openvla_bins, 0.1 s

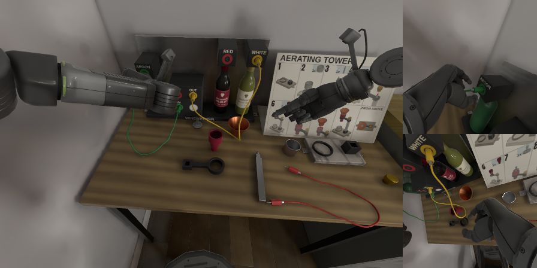R 212 -58 461, -89 41 18, 20 0 98, 17, tips 15 24 125, 15 70 125, 6 43 74, -10 41 66, -22 39 60. L -208 -196 584, -11 -32 94, 94 26 20, 18, tips 15 -24 125, 15 -71 125, 6 -43 74, -10 -40 66, -21 -39 59. Base. Head -7 44. Camera 1349, 1 -68 -74

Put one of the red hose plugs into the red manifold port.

128 128 128 128 128 128 45 128 128 128 128 128 128 128 128 128 128 128 128 128 128 128 130 127 123 126 131 128 46 128 128 128 128 128 128 128 128 128 128 128 128 128 128 128 128 128 128 128 128
